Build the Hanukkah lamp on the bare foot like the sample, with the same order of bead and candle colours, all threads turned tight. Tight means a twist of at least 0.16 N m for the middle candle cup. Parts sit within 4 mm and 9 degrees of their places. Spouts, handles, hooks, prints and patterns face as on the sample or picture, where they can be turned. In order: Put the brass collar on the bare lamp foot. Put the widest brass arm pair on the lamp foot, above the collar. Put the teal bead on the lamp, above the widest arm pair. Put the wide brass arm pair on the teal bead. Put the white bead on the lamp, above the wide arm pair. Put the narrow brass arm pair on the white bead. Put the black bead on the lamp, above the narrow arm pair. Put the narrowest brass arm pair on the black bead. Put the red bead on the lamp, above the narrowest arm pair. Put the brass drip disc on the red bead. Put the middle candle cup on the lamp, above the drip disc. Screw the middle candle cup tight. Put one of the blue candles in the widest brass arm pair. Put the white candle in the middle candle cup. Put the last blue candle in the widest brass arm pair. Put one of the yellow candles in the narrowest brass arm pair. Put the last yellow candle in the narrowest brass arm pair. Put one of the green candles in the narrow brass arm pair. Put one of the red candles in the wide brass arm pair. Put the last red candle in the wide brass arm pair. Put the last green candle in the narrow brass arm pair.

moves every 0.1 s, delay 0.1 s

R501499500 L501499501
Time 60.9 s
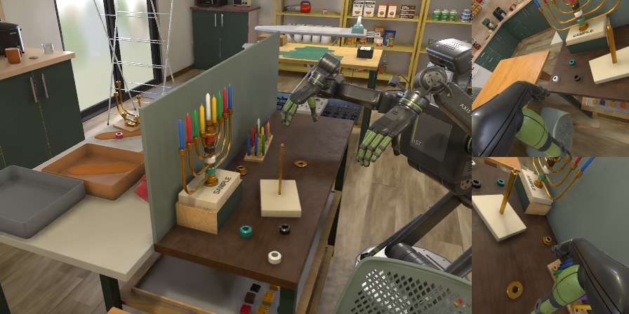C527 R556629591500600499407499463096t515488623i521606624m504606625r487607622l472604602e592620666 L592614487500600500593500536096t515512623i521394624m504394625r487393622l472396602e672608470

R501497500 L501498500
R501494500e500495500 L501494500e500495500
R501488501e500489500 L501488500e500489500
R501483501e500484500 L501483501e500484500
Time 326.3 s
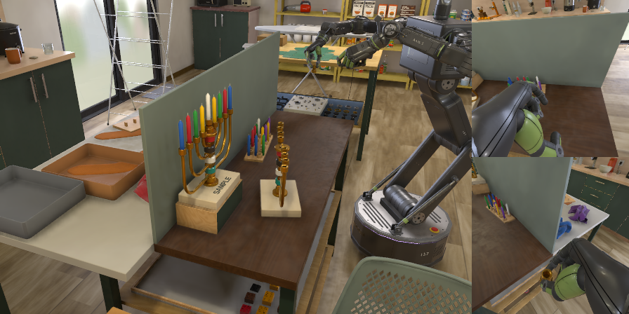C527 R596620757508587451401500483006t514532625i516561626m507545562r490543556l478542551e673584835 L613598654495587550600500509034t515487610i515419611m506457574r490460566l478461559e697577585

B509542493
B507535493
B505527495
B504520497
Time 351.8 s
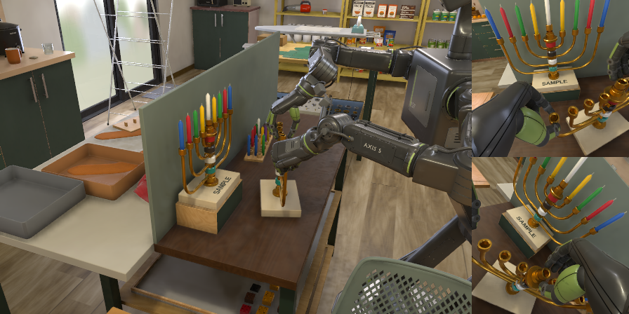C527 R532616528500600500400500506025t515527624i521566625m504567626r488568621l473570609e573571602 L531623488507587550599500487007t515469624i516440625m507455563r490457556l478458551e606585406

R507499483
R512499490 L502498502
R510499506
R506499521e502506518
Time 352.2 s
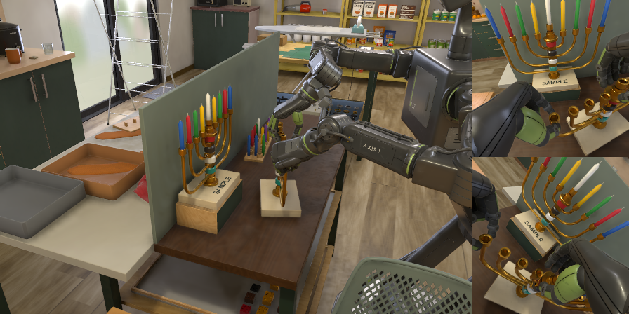C527 R534616520500600500400500507026t515527624i521567625m504568625r487571622l473570609e572571595 L531623488507587550599500487007t515469624i516440625m507455563r490457556l478458551e606585406

R504500529r500494499e504506525
R503500531m500497499r500495499
R498500522m500494499r500499500
R493499512m500498500
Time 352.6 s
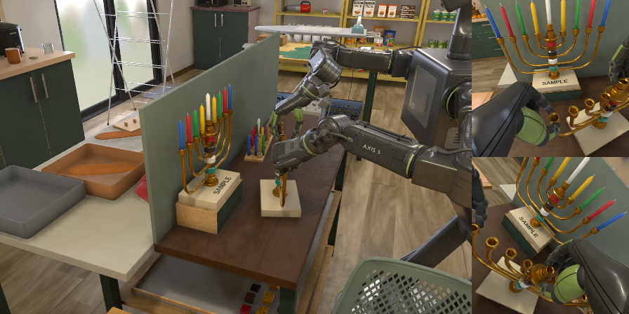C527 R534616529499600500400499506029t515527624i522571626m504569625r487567621l473570609e574572604 L530623488507587550599500487007t515469624i516440625m507455563r490457556l478458551e606585406

R493500504i499496499
Ri500499500r500501500
hold
hold
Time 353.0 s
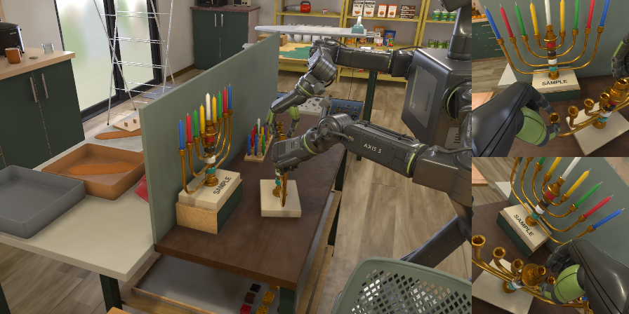C527 R532617532500600500400500506025t515527624i521567625m504567625r487568621l473570609e574572606 L531623488507587550599500487007t515469624i516440625m507455563r490457556l478458551e606585406

hold
hold
hold
hold
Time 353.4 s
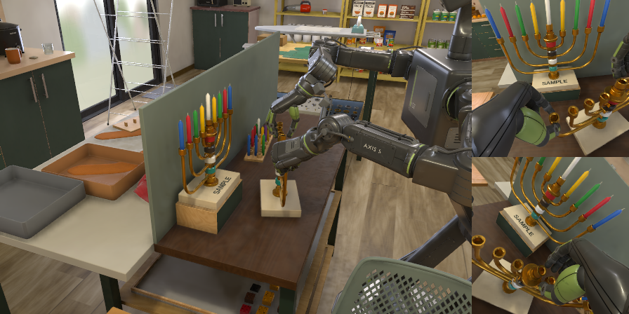C527 R532616532500600500400500506025t515527624i521567625m504567625r487568621l473570609e574572606 L531623488507587550599500487007t515469624i516440625m507455563r490457556l478458551e606585406

L502498502
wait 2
L501499501
R499498496
R494498487 L502499501
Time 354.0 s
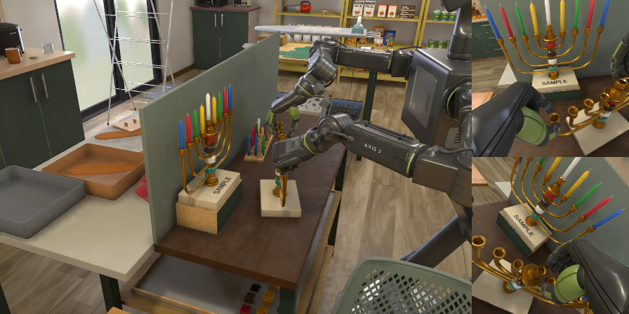C527 R532616532500600500400500506025t515527624i521567625m504567625r487568621l473570609e574572605 L531623488507587550599500487007t515469624i516440625m507455563r490457556l478458551e606585406

R494498480
R500498477
R507498478
R515499483
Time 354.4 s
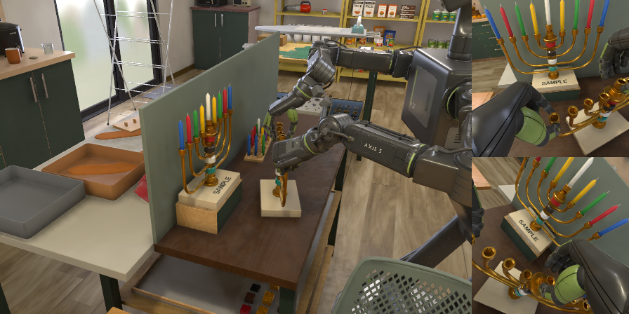C527 R530616523500600500400500506026t515526624i521567625m504567625r487568621l473570609e572572596 L531623488507587550599500487007t515469624i516440625m507455563r490457556l478458551e606585406

R516499497
R511498515
R506499527r500496499
R504500532r500493499
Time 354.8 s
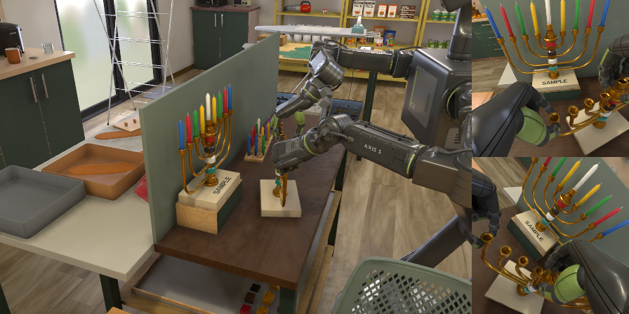C527 R534616522500600500400500506026t515526624i521567625m504567625r487573622l473570609e573571597 L531623488507587550599500487007t515469624i516440625m507455563r490457556l478458551e606585406

R499500528
R489500517m500495498r500499500
R488500502i499495499m500499499r500501500
R496499487
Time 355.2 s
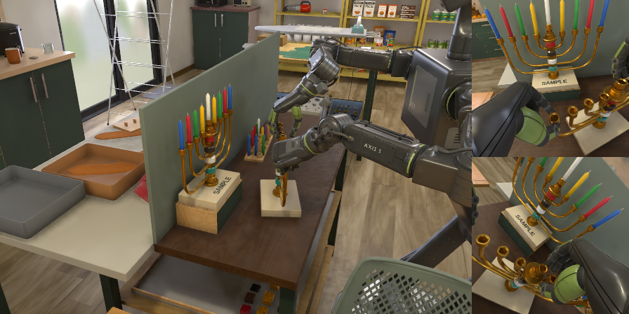C527 R533616532500600500400500506026t515527624i521568626m504567625r487567621l473570609e574572606 L531623488507587549599500487007t515469624i516440625m507455563r490457556l478458551e606585406

R503499479i499500500m500501501
R503499477i500501500
R504499481
R510499485
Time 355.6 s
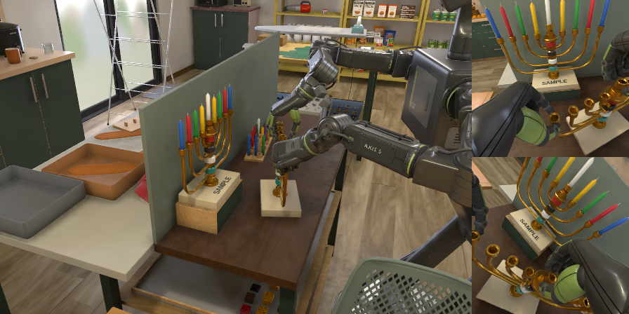C527 R532616523500600500400500506026t515527624i521567625m504568626r487568621l473570609e572571597 L531623488507587550599500487007t515469624i516440625m507455563r490457556l478458551e606585406

R512499497
R508499514
R505499526r500495499
R504499531e505505528
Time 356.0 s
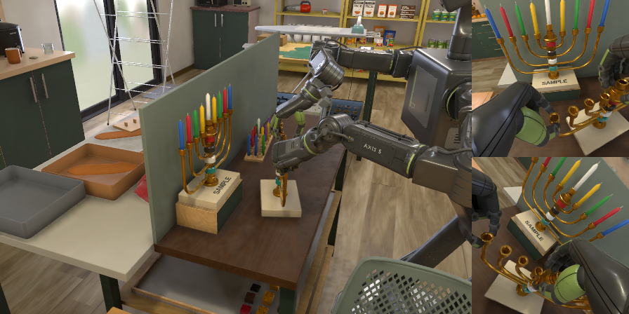C527 R535616523500600500400500506027t515527624i521568625m504570626r487571622l473570609e573571600 L531623488507587550599500487007t515469624i516440625m507455563r490457556l478458551e606585406

R501500528m499495498
R494500517m500495498
R492500502i499495499m500499499r500501500
R494500488i500498500
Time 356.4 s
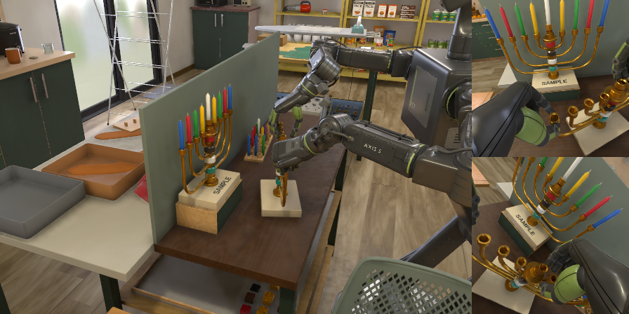C527 R534616532500600500400500506026t515527624i521569625m504567625r487567621l473570609e574572606 L531623488507587549599500487007t515469624i516440625m507455563r490457556l478458551e606585406

R498500479
R500499477
R504498481m500500501
R510498485
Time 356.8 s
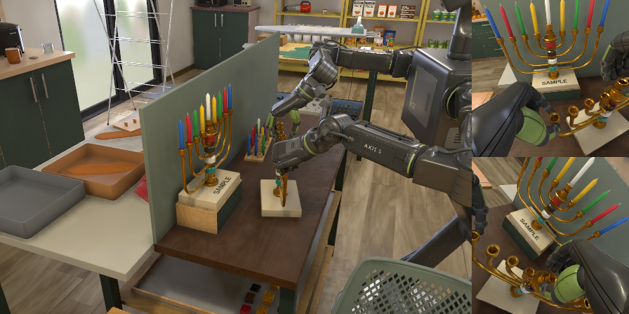C527 R532617524500600500400500506025t515527624i521567625m504567625r487568621l473570609e573572598 L531623488507587550599500487007t515469624i516440625m507455563r490457556l478458551e606585406

R512499497
R508499514
R505499526r501496500
R504499531r501494499
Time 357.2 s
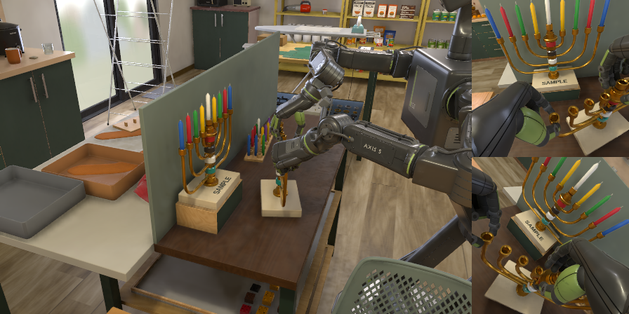C527 R535616522500600500400500506025t515527624i521567625m504567626r487572622l473570609e573571597 L531623488507587550599500487007t515469624i516440625m507455563r490457556l478458551e606585406

R500500528
R494500517m500495498r500499500 Lt501488497i502513496
R492500503m500499499r500501500
R495499488
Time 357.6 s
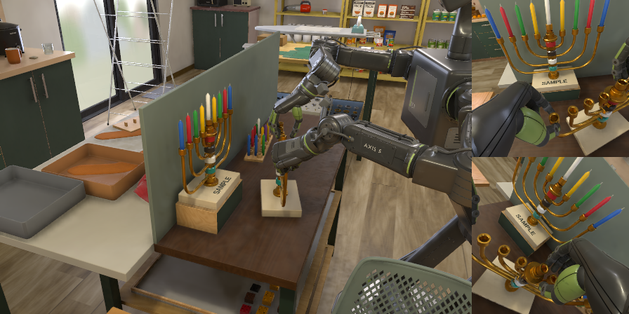C527 R534616532500600500400500506026t515527624i521568626m504567625r488567621l473570609e574572606 L531623488507587549599500487007t515469624i516440625m507455563r490457556l478458551e606585406

R498499479
R499499477
R503499480
R510498485
